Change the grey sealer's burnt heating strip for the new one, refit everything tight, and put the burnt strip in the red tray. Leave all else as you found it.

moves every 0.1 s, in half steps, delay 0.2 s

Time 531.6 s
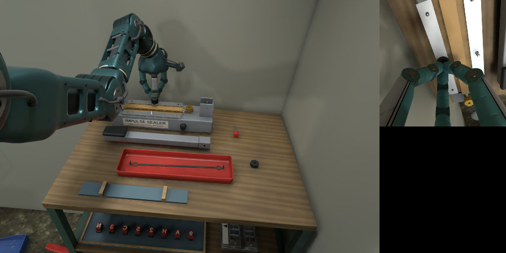C539 R474618444499600500431500428000t500493654i507504654m493504654e454573368

R501538502500498500500
R499530498499560503500t500508496i491495495m509495495
R499530498497604503500i490494495m510494495
R497530499496624502500
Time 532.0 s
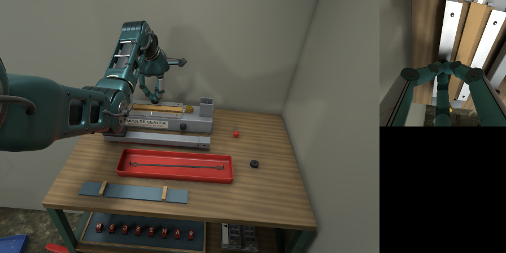C539 R474619444500600502454502411000t500493653i506504653m494504653e457578364

R498522501496608500500
R498502501496564500500
R500490500497504499500
R500488500499442498500
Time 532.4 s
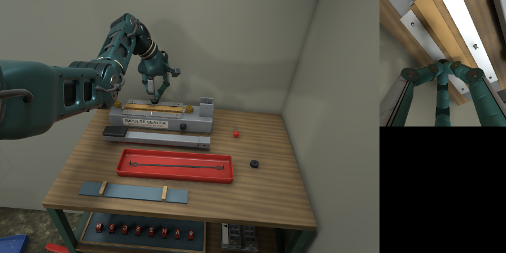C539 R474619444500600501406500467000t500493653i506504653m494504653e453568371

R500492496500398500500i491495495m509495495
R502494495500380500500t500508496
R504506498502396499500
R503534503502442499500
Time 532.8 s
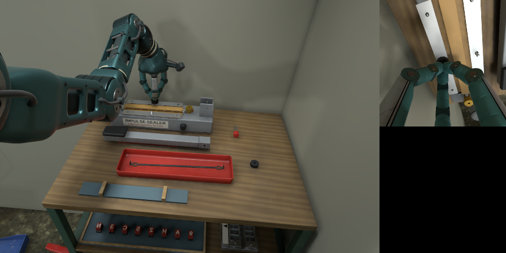C539 R474618444499600500431500428000t500493653i506504654m494504654e454573368

R501548502500498500500
R498542496496562502500i490494495m509495495
R497542497495604502500m510494495
R497542499495620502500
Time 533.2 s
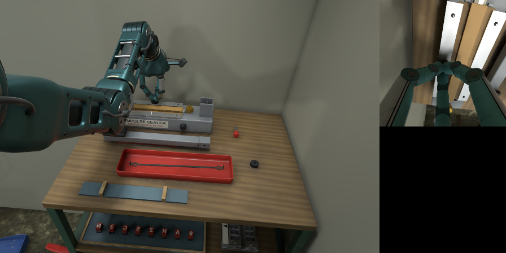C539 R474619444500600503453503412000t500493653i506504653m494503653e457578364

R497534499496606502500
R497510499496564500500
R498492501496510500500
R496488502497448499500
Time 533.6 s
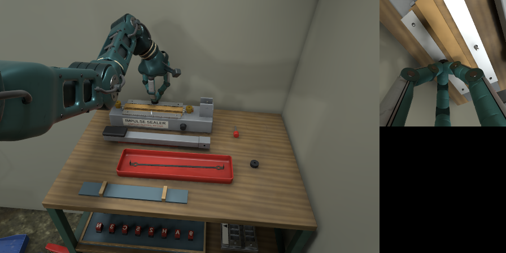C539 R474619444500600502406501467000t500493653i506503653m494503653e453568371

R499490498499402498500t500507497i491495495m509495495
R501494493499382498500i492495495m508495495
R503504497502392499500
R503530501502434499500t500507497i492496496m508496496
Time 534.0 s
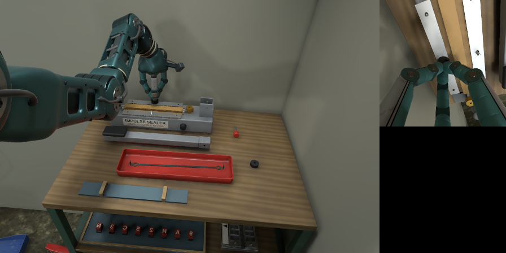C539 R474618444500600500429500430000t500492654i506504654m494504654e454573368

R501548502500492500500
R499542498496556502500i492495496m508495496
R499542498495600502500
R497542499495620502500
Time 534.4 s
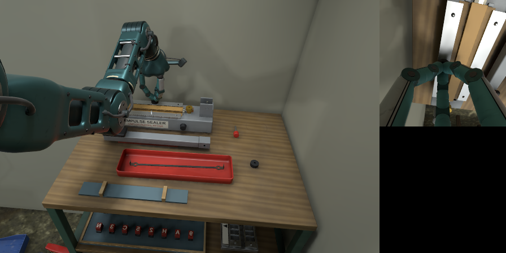C539 R474619444500600503455503411000t500493654i506504653m494504653e457578364

R497536499496610502500
R498512501496568500500t500507496i491495495m509495495
R498492501496528500500
R498488501
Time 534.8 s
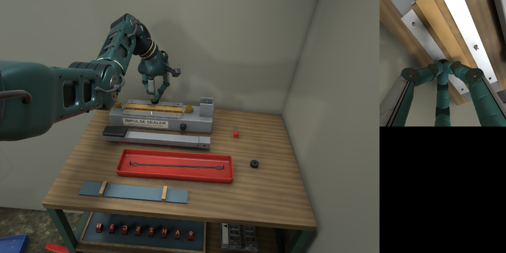C539 R474619444500600502406501466000t500493654i506504653m494504653e453568371

Rt500508496i490494495
Rm510494494
hold
Ri491495495m509495495
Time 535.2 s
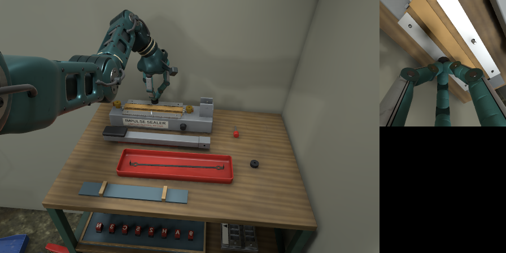C539 R474618444500600500404500471000t500493653i506504654m494504654e453565373

hold
R502502504
R502500504t500506498i494496497m506496497
hold
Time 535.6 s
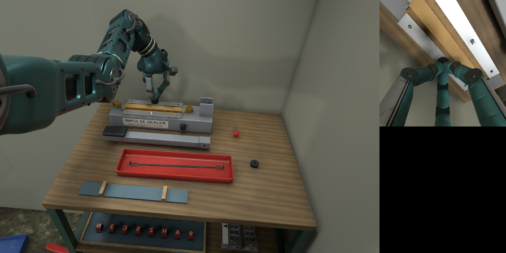C539 R474618444500600500404500472000t500493653i506504654m494504654e453565373

Rt500505498i494497497m506497497
R500502500t500504498i495497497m505497497
Ri496498497m504497497
hold
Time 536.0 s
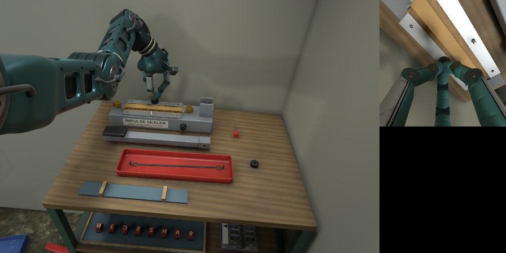C539 R474618444500600500404500472000t500492654i507504654m493504654e453564373

Rt500505497i495497497m505497497
Ri494496497m506496497
Rt500505497i493496496m507496496
R500500500500496500500t500506497
R500500500500460500500
R500502500500418500500
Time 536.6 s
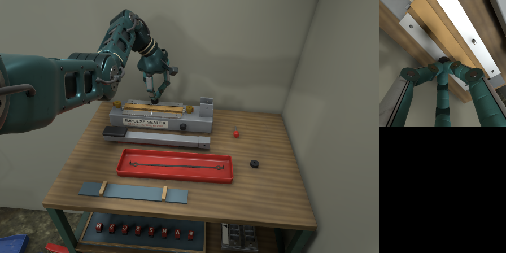C539 R474618444500600500404500471000t500492653i507504654m493504654e453564373

R502522499500426500500
R502544499t500505497
R500540500500512500500
R499542498498544501500m506497497
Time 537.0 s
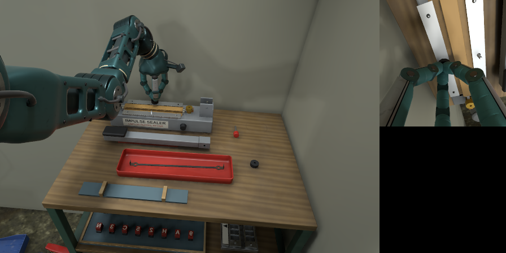C539 R474619445500600500425500434000t500492653i506504653m494504653e454572368

R500540500496558502500
R498538501496560502500i495497498m505497498
R498518501496542502500
R497494499496520500500
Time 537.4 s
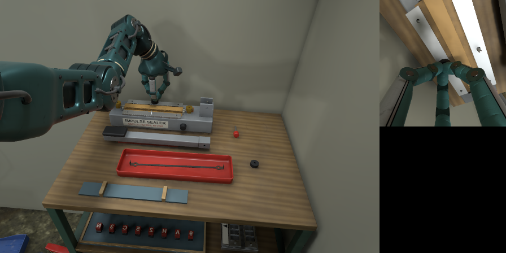C539 R474620444500600502409501458000t500492653i506504652m494503652e454568371

R497488499t500505498i496497498
Rm505497497
hold
hold
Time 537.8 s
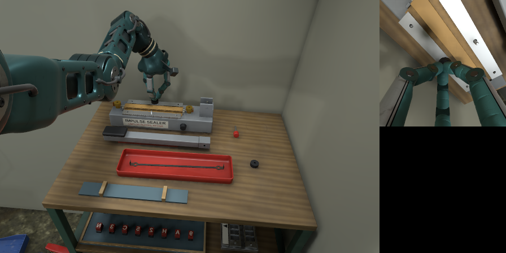C539 R474619445500600500404500471000t500492653i507504653m493504653e453565373

hold
hold
R499500503500452500500t500504497
R500502500500412500500
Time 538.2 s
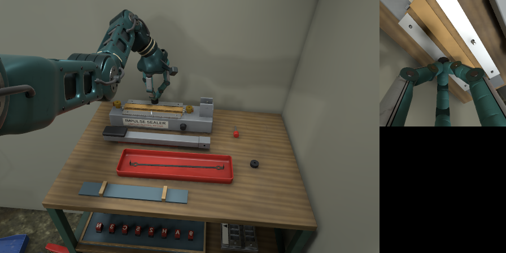C539 R474618444500600500404500471000t500492653i507504653m493504653e453564373

R503524497502430499500
R504544498502476499500
R500540500500518500500
R500540500496546502500t500507497i492495496m509495496
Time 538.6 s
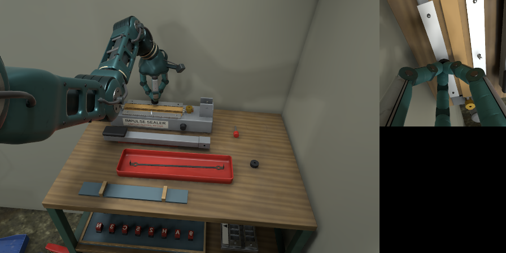C539 R474620444501600501425501434000t500492652i506504652m494504652e454573368

R498540501495560502500t500508497
R500534500496560502500i492495497
R500512500496538502500m509495497
R498492501t500508497
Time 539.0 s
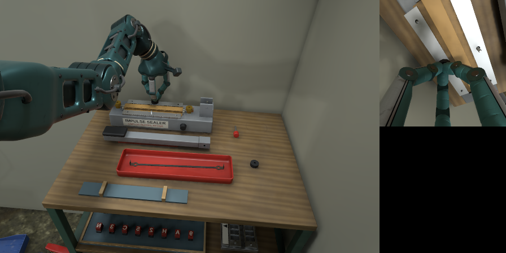C539 R474620444500600502408501460000t500492653i506503651m494503651e453568371

R498488501497504499500i491495496
hold
hold
Rt500509496i490494495
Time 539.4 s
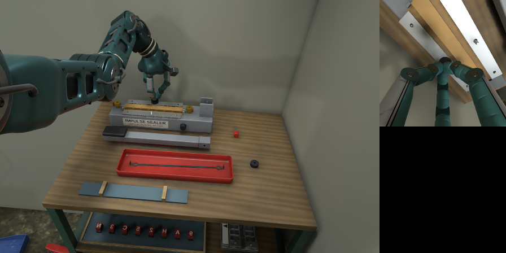C539 R474619445500600500404500471000t500492653i506504653m494504653e453565373

R500498500
Rt500508496
Rt500505498i494497497m506497497
Ri495497497
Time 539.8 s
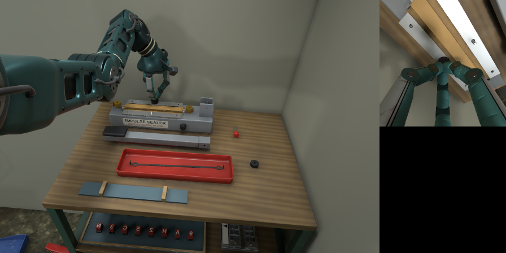C539 R474618444500600500404500471000t500493654i506504654m494504654e453564373

Rm505497497
Rt500505497i495497497
hold
hold
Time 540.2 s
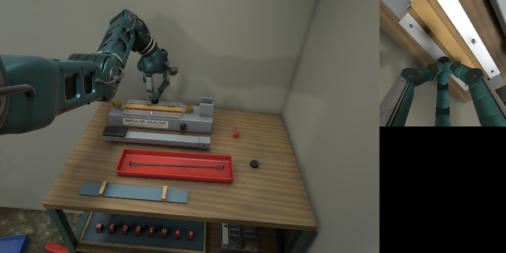C539 R474618444500600500404500471000t500492654i507504654m493504654e453564373

Rt500506497i494496496m506496496
hold
R500500500500484500500
R500500500500462500500
R500502500500436500500
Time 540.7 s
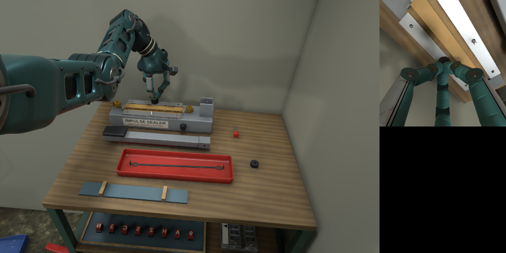C539 R474618444500600500404500471000t500492654i507504653m493504653e453564373

R502500499500418500500
R502500499500406500500
R502500499500404500500
R502514499500430500500t500505497
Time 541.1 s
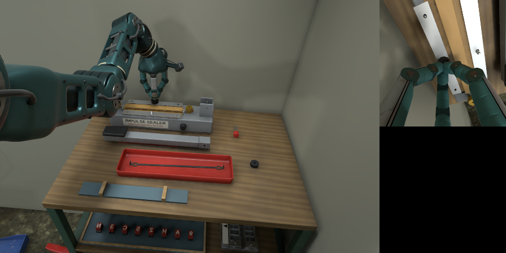C539 R474618444500600500424500435000t500492654i507504653m493504653e454573368

R500534500
R500534500501528502500
R499530498499584503500t500508496i492495495m508495495
R497530499496614502500i491495496m509495496
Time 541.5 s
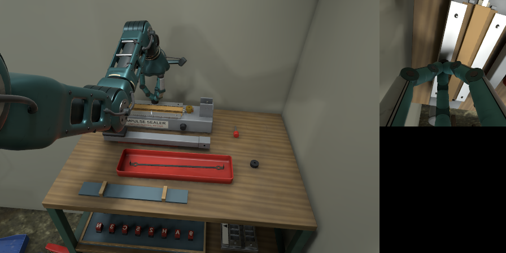C539 R474619445500600501463501407000t500492653i506504653m494504653e458577364

R498528501496620500500m509495496
R498514501497592499500
R496496500497546499500
R496488500497484499500
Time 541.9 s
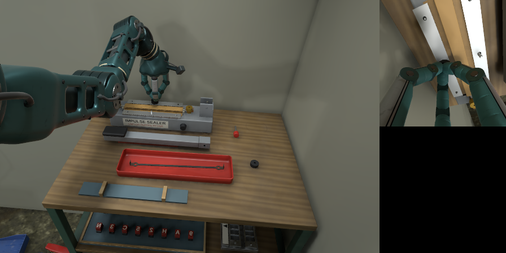C539 R475620444500600501413500451000t500492653i506503652m494503652e454569370

R497490499500424500500t500509496i490494495m510494495
R502494495500390500500
R505496496500380500500
R503514501502408499500
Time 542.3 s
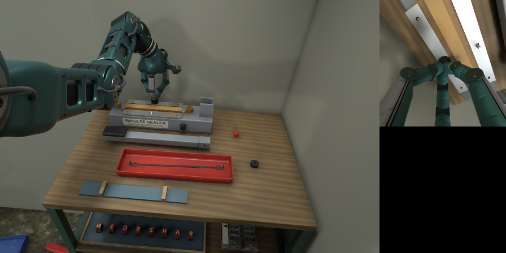C539 R474619445499600500416499446000t500492653i506504653m494504653e454570370

R501542502502456499500t500506497i493496496m507496496
R500546500500520500500i494496496m506496496
R498542496496578502500
R498542496495612502500t500506497
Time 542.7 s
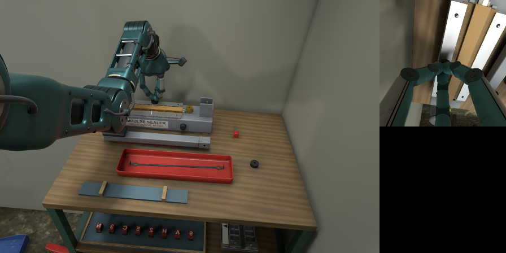C539 R474619445500600502463502407000t500492653i506503653m494503653e458577364

R497542499495620502500i495497498
R497526499496596500500t500507497i493496497m507496497
R496500500496550500500t500508496i492495496m509495496
R496488500496490500500
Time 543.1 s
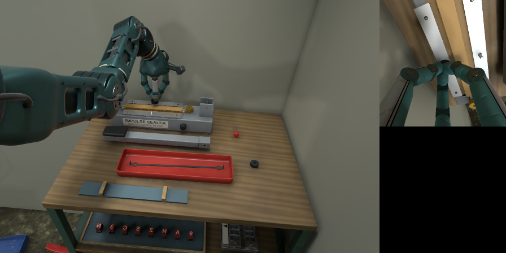C539 R475620444499600502414501449000t500492653i506503652m494503652e454569370

R497488499497430499500i491495496
R501492493499392498500t500508496
R503494492502378499500t500509496i490494495m510494495
R504512498502404499500
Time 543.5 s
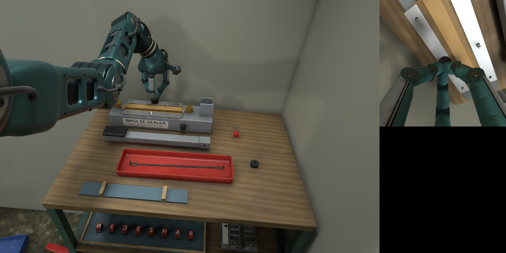C539 R474619445499600500414499448000t500493653i506504653m494504653e454570370

R503540503502452499500
R499548503500512500500
R498542496496572502500t500506497i494496497m506496497
R497542499495610502500
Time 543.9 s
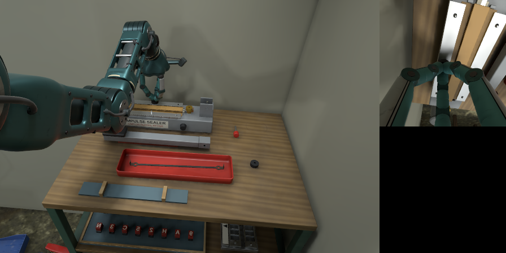C539 R474619445500600502463502407000t500493654i506503653m494503653e458577364

R497542499495622502500t500506497m505497497
R497530499496600502500t500507497i493496497m507496497
R497504499496554500500t500508496i491495496m509495496
R496490500
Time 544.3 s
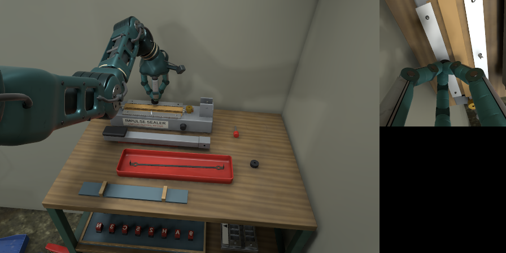C539 R475620444500600502415501448000t500492654i506503652m494503652e454570370

R497488499t500509496
hold
hold
R499498498500502500500t500508496i491495495m509495495
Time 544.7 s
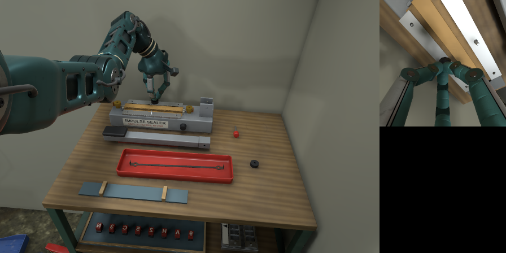C539 R474619445500600500405500469000t500492654i506504653m494504653e453565373

hold
hold
Rt500506497i494496497m506496497
Rt500505497
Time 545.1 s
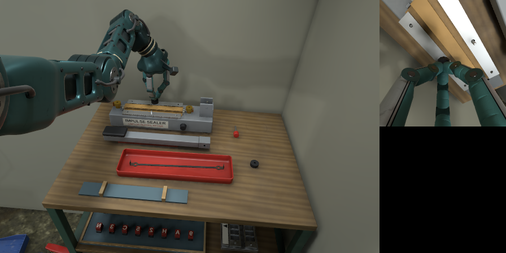C539 R474618444500600500405500470000t500493654i506504653m494504653e453565373

hold
hold
Rt500506497
hold
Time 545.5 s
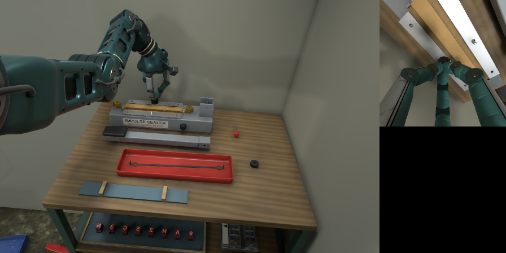C539 R474618444500600500405500470000t500492654i507504654m493504654e453565373

R500500500500492500500m506496496
R500500500500452500500
R502504499500416500500
R504526498500432500500
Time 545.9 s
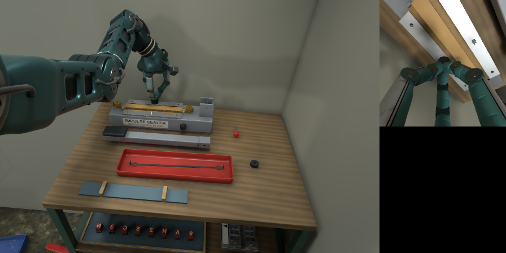C539 R474618444500600500405500468000t500492654i507504654m493504654e453565373

R502544499502476499500
R497540499500518500500
R497542499498546501500i494497497
R498540501495560502500t500505497i495497497
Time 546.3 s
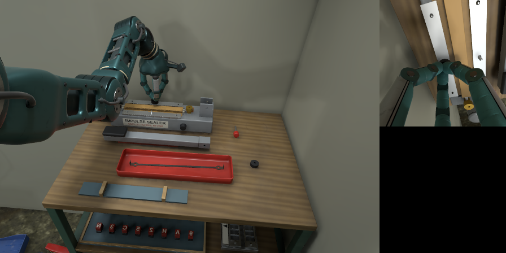C539 R474619445500600502426501433000t500492654i506504653m494504653e455573368

R498536501495558502500m505497498
R498514501496538502500t500507497i493496497m507496497
R497492499t500508496i492495496m508495496
R497488499497506499500
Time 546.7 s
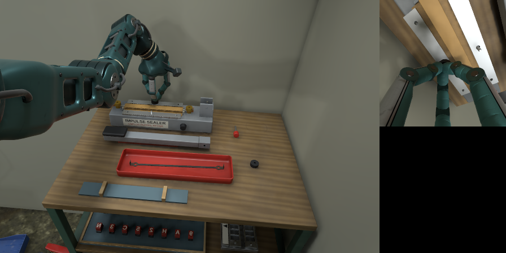C539 R475620444500600502407501463000t500492653i506503652m494503652e453566372

R497488499t500508496i491495495
hold
Rm509495495
Ri490494495m510494495
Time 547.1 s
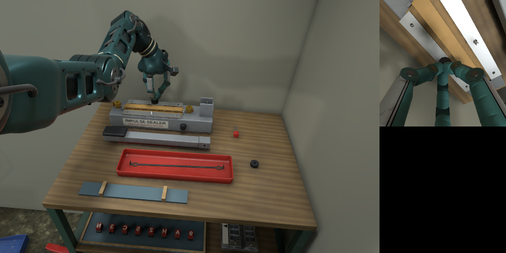C539 R474618445500600500405500470000t500493653i506504653m494504653e453565373

R501502502t500509496
R504492498t500506497i493496496m507496496
R510474493t500498498i501501498m499501498
R528464485t500488499i510506499m490506499
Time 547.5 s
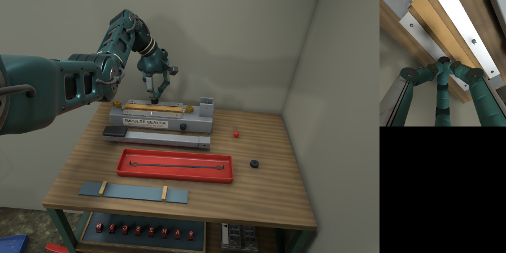C539 R474618444500600500405500470000t500492653i506504653m494504653e453565373

R549468473t500486500i513508500m487508500
R571474463
R583476456t500495500
R588478452500502500500i502501500m498501500
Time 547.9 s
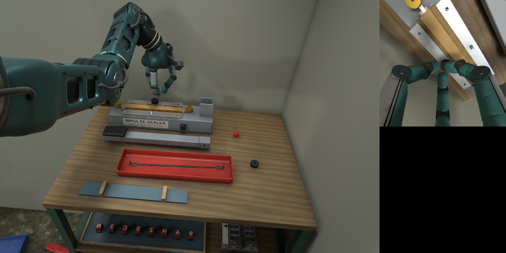C539 R480612441500600500405501470015t500483652i513508652m487508652e456567371

R589480449
R588486447
R589496445
R585508444
